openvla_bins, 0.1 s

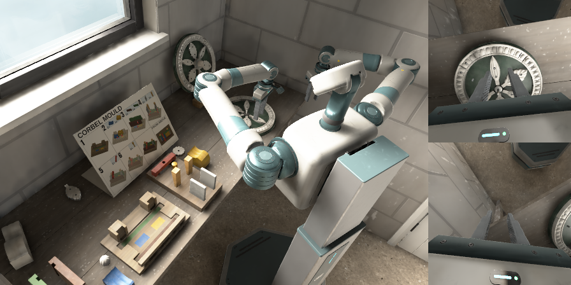R 518 -236 1734, -7 70 71, -96 14 -23, 41. L 223 -142 1638, -7 70 71, -56 56 -61, 45. Base. Camera 1116, 7 -70 -71

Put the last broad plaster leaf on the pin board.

128 128 128 128 128 128 82 118 130 108 128 129 129 90 128 128 128
